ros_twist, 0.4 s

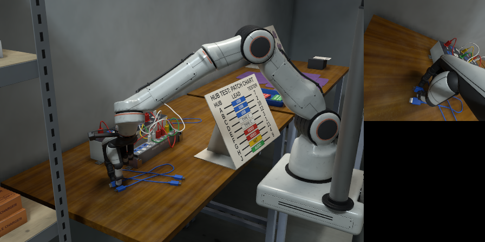R 607 375 903, -6 3 -100, 84 -54 -7, 4, tips 21 40 177, 29 70 175, 8 62 106, -14 57 94, -30 55 84. Base. Camera -199 1270 1560, 49 -80 -36, -85 -52 1

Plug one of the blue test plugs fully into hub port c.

twist: {linear: {x: -0.006, y: 0.002, z: -0.008}, angular: {x: 0.04, y: 0.07, z: 0.00}}
gripper: {position: 0.004}
thumb: {thumb_x: 0.000, thumb_y: 0.000, thumb_z: 0.000}
index: {index_x: 0.002, index_y: 0.009, index_z: 0.002}
middle: {middle_x: 0.000, middle_y: 0.000, middle_z: 0.000}
ring: {ring_x: 0.000, ring_y: 0.000, ring_z: 0.000}
little: {little_x: 0.000, little_y: 0.000, little_z: 0.000}
cmd_vel: {linear: {x: 0.000, y: 0.000}, angular: {z: 0.000}}
